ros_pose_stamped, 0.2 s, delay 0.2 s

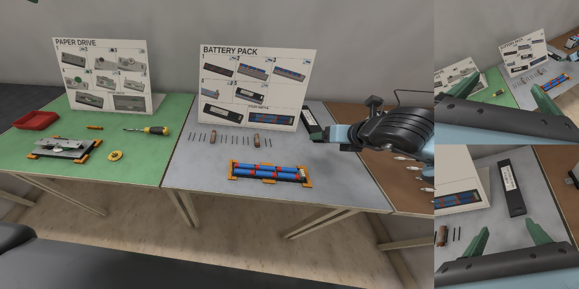R 592 -318 76, 65 2 -76, 4 -100 0, 78. L 396 241 452, 83 -27 -50, -48 -79 -38, 110. Base. Camera 210 9 430, 65 8 -75, 12 -99 0
right_pose: {position: {x: 0.5915, y: -0.3179, z: 0.0760}, orientation: {x: -0.939, y: -0.018, z: -0.344, w: 0.005}}
right_gripper: {position: 0.0783}
left_pose: {position: {x: 0.3959, y: 0.2408, z: 0.4523}, orientation: {x: -0.802, y: 0.324, z: -0.501, w: 0.036}}
left_gripper: {position: 0.1100}
base: {forward: 0.0000, left: 0.0000, turn_left: 0.000}

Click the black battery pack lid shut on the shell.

right_pose: {position: {x: 0.7033, y: -0.3465, z: 0.0713}, orientation: {x: -0.937, y: -0.038, z: -0.347, w: 0.010}}
left_pose: {position: {x: 0.3962, y: 0.2409, z: 0.4521}, orientation: {x: -0.802, y: 0.324, z: -0.500, w: 0.035}}
base: {forward: 0.0001, left: -0.0001, turn_left: 0.000}
